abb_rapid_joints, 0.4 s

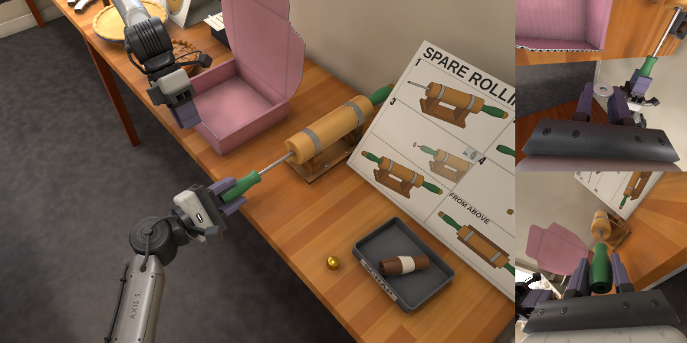R joints 19 48 -61 125 -51 -50 -45, 464 -161 85, 97 26 0, 18 -68 -71, 32. L joints 80 37 -96 121 -110 50 -77, 437 22 124, 15 -55 -82, 21 -79 57, 26. Torso joints 325. Base. Camera 360 -553 683, 22 56 -80, 92 -40 -2
T_ROB_R: MoveAbsJ [18.6,47.6,-60.5,125.3,-51.3,-49.9,-44.5], vmax, fine, tool0;
T_ROB_R: g_MoveTo 32.1;
T_ROB_L: MoveAbsJ [80.2,37.3,-95.8,121.1,-110.1,49.9,-77.1], vmax, fine, tool0;
T_ROB_L: g_MoveTo 25.7;
Set_torso [325.4];
Set_base [0.0,0.0,0.0];

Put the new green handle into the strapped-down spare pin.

T_ROB_R: MoveAbsJ [23.3,43.8,-59.9,119.2,-47.6,-47.0,-45.9], vmax, fine, tool0;
T_ROB_R: g_MoveTo 0.1;
T_ROB_L: g_MoveTo 23.1;
